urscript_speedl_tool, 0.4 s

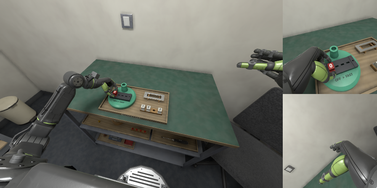R 340 158 297, -57 19 80, 81 -3 58, 96, tips 15 -12 123, 21 106 124, 4 106 125, -13 107 122, -28 104 102. L -160 442 425, 49 87 -10, -22 1 -97, 20, tips 15 -22 124, 16 -72 125, 7 -44 69, -10 -41 61, -22 -40 55. Base. Camera 514, 0 73 68, 100 0 0

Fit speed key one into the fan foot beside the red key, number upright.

speedl(in_tool([0.000, 0.000, 0.000, 0.00, 0.00, 0.00]), a=5) # right
rq_move(0) # right
set_thumb([0.000, 0.000, 0.000]) # right
set_index([0.000, 0.000, 0.000]) # right
set_middle([0.000, 0.000, 0.000]) # right
set_ring([0.000, 0.000, 0.000]) # right
set_little([0.000, 0.000, 0.000]) # right
speedl(in_tool([0.015, 0.000, -0.025, 0.00, 0.00, 0.02]), a=5) # left
rq_move(200) # left
set_thumb([0.000, 0.000, 0.000]) # left
set_index([0.000, 0.003, 0.000]) # left
set_middle([0.000, 0.001, 0.005]) # left
set_ring([0.000, 0.000, 0.006]) # left
set_little([-0.001, 0.000, 0.003]) # left
set_base([0.000, 0.000, 0.000])
